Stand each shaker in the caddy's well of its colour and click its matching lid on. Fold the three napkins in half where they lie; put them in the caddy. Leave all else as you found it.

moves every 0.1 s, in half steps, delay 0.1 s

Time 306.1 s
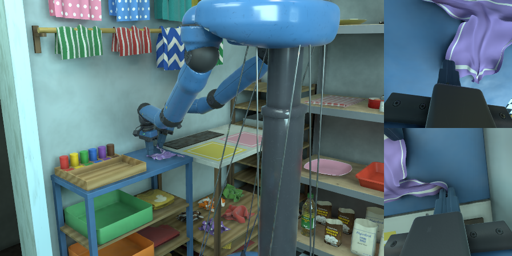C514 R455647724470592476428494569002e531574685 L447647692506600506573499431000e479580618

L500508500
L500506500
L501504498
hold
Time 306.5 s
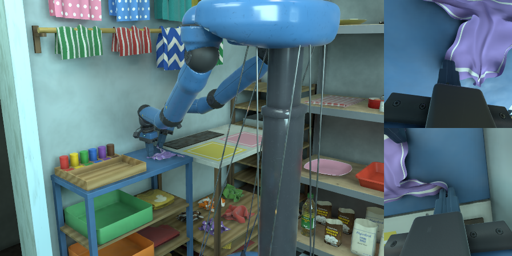C514 R455646724470592476428494569002e531574685 L447649692506600506573500431000e479580618

L498504499
R500500500501500498500 L496504498
L493504497
R500500500503500497500 L486504496
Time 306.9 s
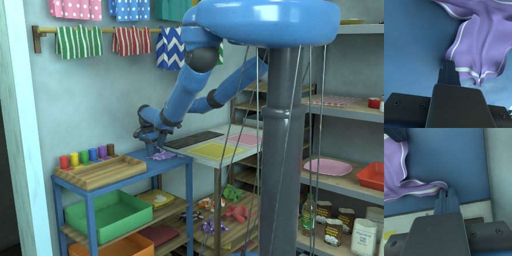C514 R455646724471593477428494569002e531574685 L447649692506600506572500431000e479580618

R498500499503500497500 L480504496
R498502499504500495500 L474504495
R500500500505500493500 L470504494
R500500500505500493500 L468504493
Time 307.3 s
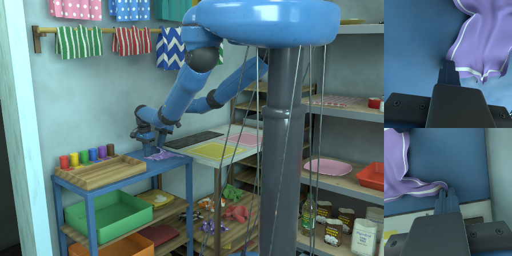C514 R455647724473594480428494569002e530574685 L442649692506600506572500431000e477578618

R500502500507500494500 L469504491
R498500499507500494500 L469504491
R498500499507500494500 L469504491
R498500499505500493500 L469504491
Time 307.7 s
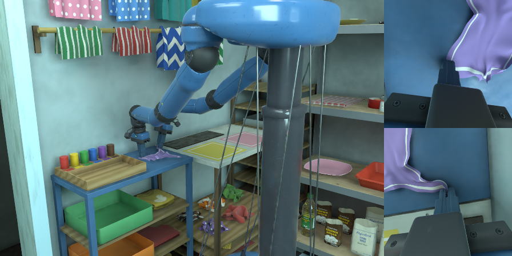C514 R455647724477596484427494569002e529574683 L436649690506600506573500431000e473576619

R500502500505500493500 L470504489
R500502500507500494500 L470504489
R500502500507502494500 L471504487
R500500500505502493500 L471504487
